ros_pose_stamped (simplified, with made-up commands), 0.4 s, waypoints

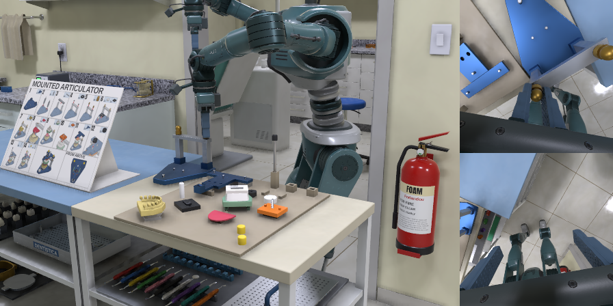R 397 -124 1191, 0 0 -100, 0 -100 0, 110. L 379 218 986, -1 0 -100, 6 -100 0, 17. Base. Camera 416 1707 1332, -7 -96 -26, -100 8 -2
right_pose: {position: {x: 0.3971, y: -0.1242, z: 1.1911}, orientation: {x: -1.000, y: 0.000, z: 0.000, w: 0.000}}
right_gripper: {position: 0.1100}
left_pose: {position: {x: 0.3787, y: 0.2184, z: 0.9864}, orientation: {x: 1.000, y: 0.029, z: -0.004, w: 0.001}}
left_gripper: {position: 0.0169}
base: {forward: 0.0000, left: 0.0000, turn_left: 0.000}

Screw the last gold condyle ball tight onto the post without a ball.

right_pose: {position: {x: 0.3977, y: -0.1237, z: 1.1912}, orientation: {x: -1.000, y: 0.000, z: 0.000, w: 0.000}}
left_pose: {position: {x: 0.3785, y: 0.2186, z: 0.9825}, orientation: {x: 0.920, y: -0.392, z: -0.002, w: 0.003}}
left_gripper: {position: 0.0000}
